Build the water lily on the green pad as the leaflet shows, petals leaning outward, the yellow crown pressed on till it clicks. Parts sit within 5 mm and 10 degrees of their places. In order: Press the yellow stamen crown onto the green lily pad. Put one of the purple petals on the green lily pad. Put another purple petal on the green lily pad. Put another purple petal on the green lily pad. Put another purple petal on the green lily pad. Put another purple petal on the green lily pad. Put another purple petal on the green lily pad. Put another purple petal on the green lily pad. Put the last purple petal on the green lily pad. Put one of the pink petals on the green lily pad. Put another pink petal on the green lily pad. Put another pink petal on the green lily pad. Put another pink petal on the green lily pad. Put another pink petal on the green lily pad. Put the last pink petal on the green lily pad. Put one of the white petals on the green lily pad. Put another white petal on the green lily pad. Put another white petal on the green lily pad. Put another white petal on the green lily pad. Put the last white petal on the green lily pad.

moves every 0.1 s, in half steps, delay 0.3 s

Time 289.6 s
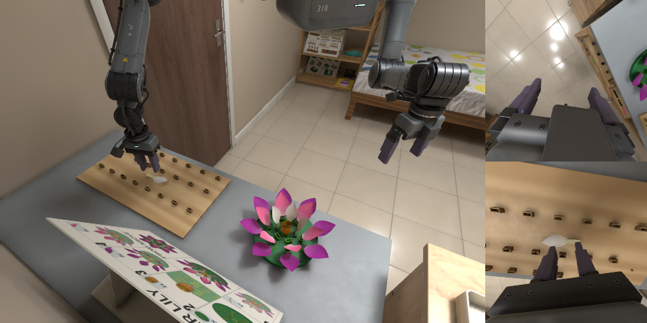C542 R421638398500600500401500512036e436512446 L607607375500600500404500473094e626584458

R511500495500412500500
R509498496500414500500
R509500496500424500500
R507504496500438500500
R506510499500456500500
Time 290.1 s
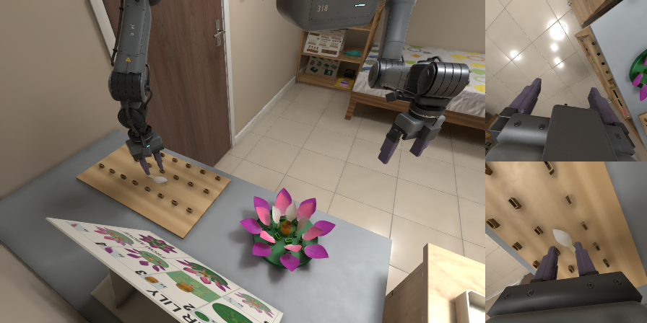C542 R424637396500600500425500434036e437512446 L607607375500600500404500473094e626584458

R504512499500472500500
R502512500500484500500
R500510500
R500506500
R500504500
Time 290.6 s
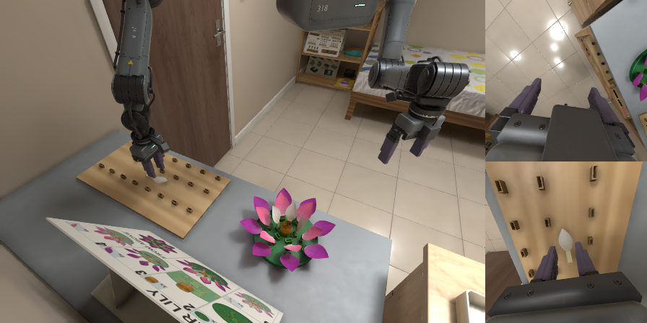C542 R426639396500600499462499408036e437513445 L607607375500600500404500473094e626584458

hold
R500500500
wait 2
R502514500 L500502500
R502528500
R502530502
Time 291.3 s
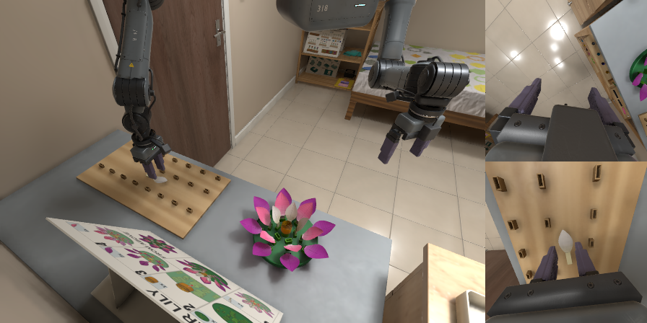C542 R426641396500600499463499407036e437514444 L607607375500600500404500473094e626584458

R502524502
R500520500500502500500
R500520500
R500512500
hold
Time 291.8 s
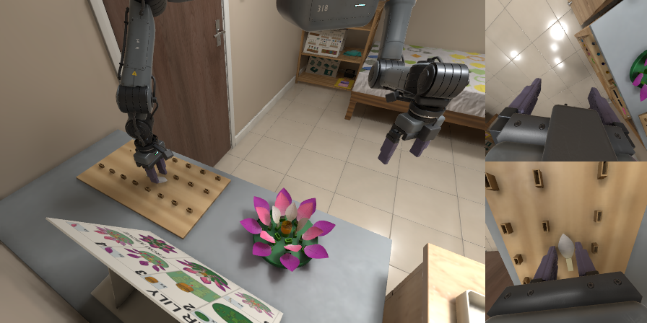C542 R426646396500600500463500407036e438518442 L607607375500600500404500473094e626584459

hold
R500500500500500500497
hold
hold
hold
